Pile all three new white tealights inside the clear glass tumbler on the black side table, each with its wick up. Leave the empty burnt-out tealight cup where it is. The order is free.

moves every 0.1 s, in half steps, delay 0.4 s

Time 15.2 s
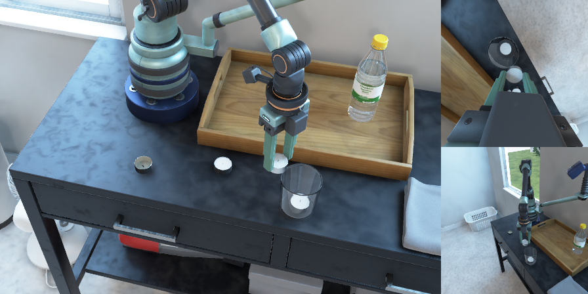C548 R529697421500600500422500437037

hold
hold
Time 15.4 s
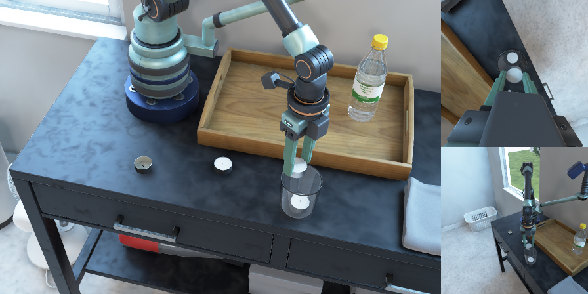C548 R537698420499600501426500433037

R500518500
R500538500
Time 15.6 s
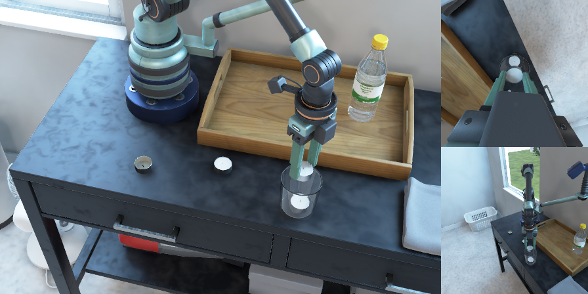C548 R539700419500600500426500433037

R498554499
R498560499
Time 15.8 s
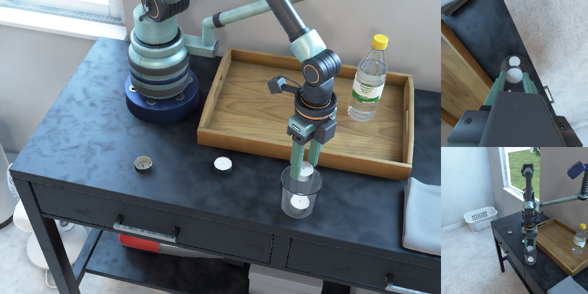C548 R539700419500600500426500433037

R500556500
R500546500
